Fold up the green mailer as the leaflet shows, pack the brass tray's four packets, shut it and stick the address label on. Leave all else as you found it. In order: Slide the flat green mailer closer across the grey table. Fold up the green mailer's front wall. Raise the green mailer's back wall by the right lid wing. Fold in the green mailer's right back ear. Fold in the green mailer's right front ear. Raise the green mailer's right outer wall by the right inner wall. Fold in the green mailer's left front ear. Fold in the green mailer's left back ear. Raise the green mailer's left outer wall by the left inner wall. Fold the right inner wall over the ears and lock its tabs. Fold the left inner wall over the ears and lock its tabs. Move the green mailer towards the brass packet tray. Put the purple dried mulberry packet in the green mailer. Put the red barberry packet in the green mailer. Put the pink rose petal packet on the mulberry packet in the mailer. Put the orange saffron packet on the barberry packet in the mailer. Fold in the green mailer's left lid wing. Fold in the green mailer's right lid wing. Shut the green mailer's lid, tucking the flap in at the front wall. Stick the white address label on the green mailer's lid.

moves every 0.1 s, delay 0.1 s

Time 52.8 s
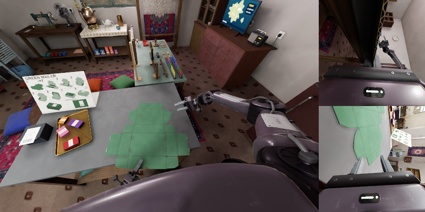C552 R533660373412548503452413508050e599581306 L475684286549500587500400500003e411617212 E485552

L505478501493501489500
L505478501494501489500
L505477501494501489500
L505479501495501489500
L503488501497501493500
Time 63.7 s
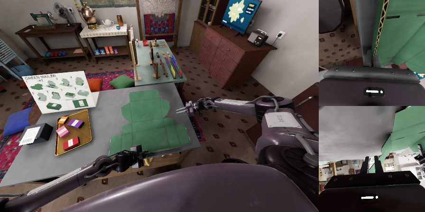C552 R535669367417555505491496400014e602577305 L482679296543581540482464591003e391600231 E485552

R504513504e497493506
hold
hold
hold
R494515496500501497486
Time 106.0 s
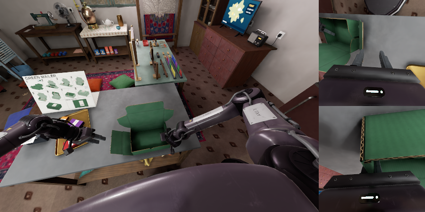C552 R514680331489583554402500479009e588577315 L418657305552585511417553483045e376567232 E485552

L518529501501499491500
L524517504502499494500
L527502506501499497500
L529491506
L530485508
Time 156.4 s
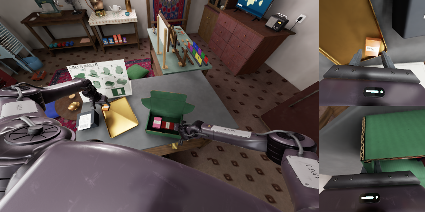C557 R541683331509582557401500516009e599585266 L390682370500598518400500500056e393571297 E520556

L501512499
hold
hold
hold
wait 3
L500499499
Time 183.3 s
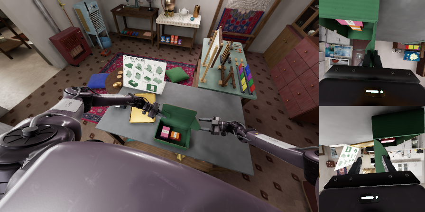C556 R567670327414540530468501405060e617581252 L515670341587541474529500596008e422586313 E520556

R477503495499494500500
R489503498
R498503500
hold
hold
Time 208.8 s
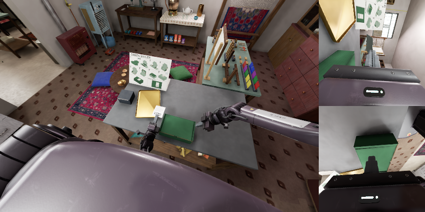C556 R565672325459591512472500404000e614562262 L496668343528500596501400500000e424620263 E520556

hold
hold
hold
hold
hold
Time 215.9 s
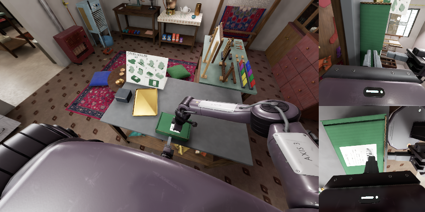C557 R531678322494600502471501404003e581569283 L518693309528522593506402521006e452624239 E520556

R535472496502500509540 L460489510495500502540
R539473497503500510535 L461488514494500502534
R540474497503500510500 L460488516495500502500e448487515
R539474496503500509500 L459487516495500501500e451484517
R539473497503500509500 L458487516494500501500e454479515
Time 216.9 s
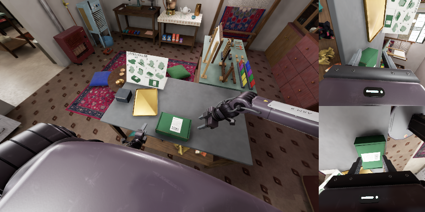C556 R563654320467594510471500404060e619553256 L474679325526542587513409540060e399605252 E520556

R500501499
hold
hold
hold
R499500499
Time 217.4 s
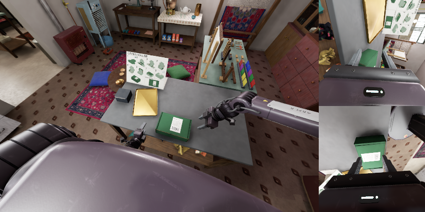C556 R563654320467594510471500404060e619553256 L474679325526542587513409540060e398605253 E520556

R499500498
hold
hold
hold
hold
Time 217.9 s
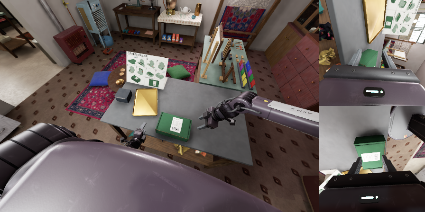C557 R563654320467594510471500404060e619553256 L474679325526542587513409540060e399605252 E520556

hold
hold
hold
hold
hold
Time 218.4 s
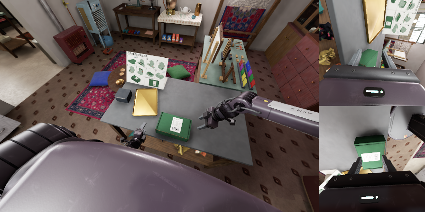C557 R563654320467594510471500404060e619553256 L474679325526542587513409540060e399605252 E520556

done
